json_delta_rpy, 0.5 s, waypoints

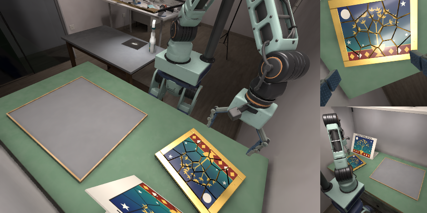R 360 398 206, 1 1 -100, -17 -98 -1, 138. Base. Camera 754 327 628, -62 -33 -71, -56 82 11

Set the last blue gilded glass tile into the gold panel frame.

{"arm": {"position": {"x": -22.8, "y": 1.4, "z": 26.0}, "rotation": {"roll": -0.3, "pitch": 0.2, "yaw": 0.6}}, "base": {"forward": -0.1, "left": 0.2, "turn_left": 0.0}}
